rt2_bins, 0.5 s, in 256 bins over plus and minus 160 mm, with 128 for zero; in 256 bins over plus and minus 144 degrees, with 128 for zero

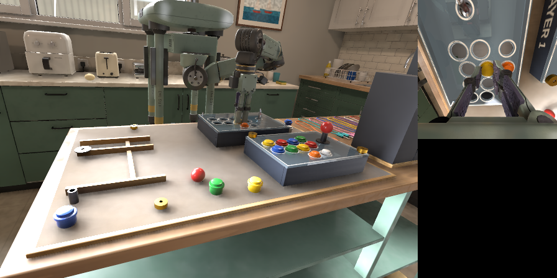R 575 50 89, 0 0 -100, 100 -8 0, 23. Base. Camera 1235 -357 305, -85 38 -38, 38 92 8

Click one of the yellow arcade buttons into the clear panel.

0 128 128 128 128 128 128 174 128 128 128
